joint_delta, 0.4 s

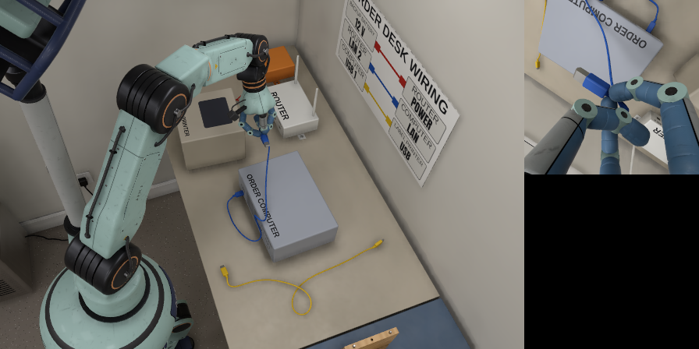R joints -38 26 87 -19 72 -45, 434 257 285, 3 -29 -96, -1 96 -29, 13, tips 0 28 101, 9 1 134, -7 1 134. Torso joints 303. Base. Camera 154 -513 1308, 19 52 -83, 94 -33 1

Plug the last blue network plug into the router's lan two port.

R453531472469429280487t500500500i490499494m511499493 B500500500
